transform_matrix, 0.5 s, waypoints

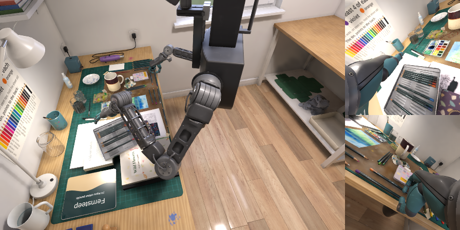R 479 -396 767, 12 5 -99, 91 39 14, 6, tips 17 32 107, 18 61 108, 6 43 74, -10 40 66. L 509 244 908, 0 0 -100, -100 0 0, 18, tips 55 -104 75, 24 -130 110, 4 -144 111, -15 -132 110. Base. Camera 23 804 1678, 18 -64 -75, -98 -22 -5
right matrix: -0.392 0.912 0.124 0.479 0.920 0.388 0.055 -0.396 0.001 0.136 -0.991 0.767; gripper: 0.006; thumb: 0.017 0.032 0.107; index: 0.018 0.061 0.108; middle: 0.006 0.043 0.074; ring: -0.010 0.040 0.066
left matrix: 0.000 -1.000 0.000 0.509 -1.000 0.000 0.000 0.244 0.000 0.000 -1.000 0.908; gripper: 0.018; thumb: 0.055 -0.104 0.075; index: 0.024 -0.130 0.110; middle: 0.004 -0.144 0.111; ring: -0.015 -0.132 0.110
base: 0.000 0.000 0.000

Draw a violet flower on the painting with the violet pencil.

right matrix: -0.392 0.911 0.124 0.479 0.920 0.388 0.054 -0.395 0.001 0.136 -0.991 0.744; middle: 0.006 0.043 0.075; ring: -0.010 0.040 0.065
left matrix: 0.000 -1.000 -0.001 0.508 -1.000 0.000 0.000 0.244 0.000 0.001 -1.000 0.908; index: 0.024 -0.131 0.110
